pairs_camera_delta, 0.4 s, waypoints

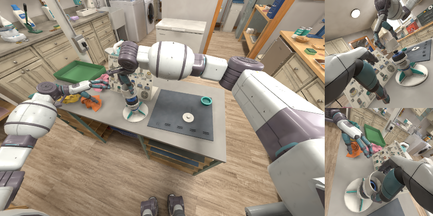R -210 -127 664, 4 65 76, -59 -60 54, 75, tips 22 11 153, 34 107 155, 9 106 154. L -413 -95 738, 52 27 81, -70 67 23, 119, tips 21 14 152, 30 -130 154, 6 -130 154. Base. Head -6 52. Camera 701, 0 -61 -79

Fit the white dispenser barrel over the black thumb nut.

R: position x=+0 y=+2 z=+3 rotation rx=+0.3 ry=-0.4 rz=+0.2 grip=-15 thumb thumb_x=+2 thumb_y=+30 thumb_z=-4 index index_x=-1 index_y=-15 index_z=-1 middle middle_x=+0 middle_y=-16 middle_z=-3 | L: position x=+0 y=-1 z=+0 thumb thumb_x=+0 thumb_y=+0 thumb_z=+0 index index_x=+0 index_y=+0 index_z=+0 middle middle_x=+0 middle_y=+0 middle_z=+0 | base forward=-1 left=+0 turn_left=+0.0
